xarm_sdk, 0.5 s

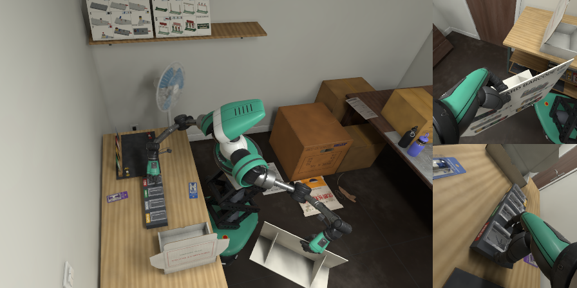R 490 -165 64, 17 -4 -99, 21 98 0, 45, tips 15 5 125, 15 88 126, 6 43 74, -9 40 66, -21 39 59. L -16 625 228, 4 -56 -83, -83 -47 28, 0, tips 15 -39 124, 20 -52 125, 5 -52 125, -12 -50 122, -27 -48 109. Base. Camera 752 961 1553, -37 -60 -71, -88 46 7
right.set_servo_cartesian([489.9, -164.6, 63.7, -179.8, 9.8, 168.1])
right.set_gripper_position(402)
right.move_thumb(14.8, 5.1, 124.6)
right.move_index(15.4, 87.7, 125.8)
right.move_middle(6.4, 43.3, 74.1)
right.move_ring(-9.5, 40.0, 65.7)
right.move_little(-21.0, 39.2, 59.4)
left.set_servo_cartesian([-15.8, 624.5, 227.7, 161.3, -28.7, -51.1])
left.set_gripper_position(0)
left.move_thumb(14.9, -39.3, 124.2)
left.move_index(20.3, -51.7, 125.5)
left.move_middle(4.7, -52.0, 125.2)
left.move_ring(-11.7, -49.5, 122.0)
left.move_little(-26.9, -48.4, 109.3)
base.move(0.0, 0.0, 0.0)

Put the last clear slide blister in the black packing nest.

right.set_servo_cartesian([504.8, -182.2, 91.5, -178.7, 12.3, 158.4])
right.move_thumb(14.7, 5.7, 124.5)
right.move_index(15.7, 87.9, 125.8)
right.move_middle(6.4, 43.4, 73.9)
right.move_ring(-9.5, 40.0, 65.4)
right.move_little(-20.7, 39.2, 59.5)
left.set_servo_cartesian([-15.8, 624.5, 228.5, 161.1, -28.7, -51.1])
left.move_thumb(18.3, -68.0, 110.3)
left.move_index(19.3, -30.8, 115.6)
left.move_middle(5.0, -49.0, 124.0)
left.move_ring(-11.1, -45.1, 120.0)
left.move_little(-26.8, -48.3, 109.2)
